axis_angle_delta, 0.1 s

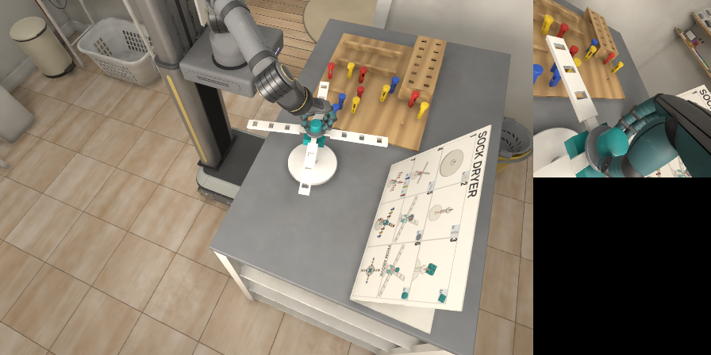R 455 -266 1045, 0 -1 -100, 80 60 -1, 30, tips 13 15 104, 17 58 106, 3 58 105. Base. Camera 595 -787 1717, -26 43 -87, 91 40 -7

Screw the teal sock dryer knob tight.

position: 0.0 0.0 0.0; rotation: 0.92 0.27 0.30 0.3; gripper: 2.8; thumb: 0.0 0.0 0.0; index: 0.0 -0.1 0.0; middle: 0.0 -0.4 0.0
base: 0.0 0.0 0.0
